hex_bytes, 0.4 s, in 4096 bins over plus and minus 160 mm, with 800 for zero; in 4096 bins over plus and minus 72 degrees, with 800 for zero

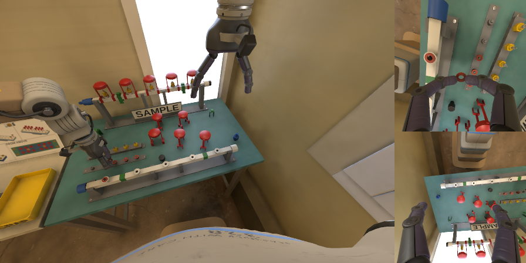R 64 190 308, 0 100 0, -99 0 -15, 126, tips 0 -74 146, 0 74 147. L -351 481 260, 0 100 0, -53 -1 85, 12, tips 0 16 130, 0 -13 131. Base. Camera 587, 0 75 66, 100 0 0

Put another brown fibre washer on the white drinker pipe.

80080080080080080000080080080080080080054B4E06E08007FC936FFF800800800800800800800800800
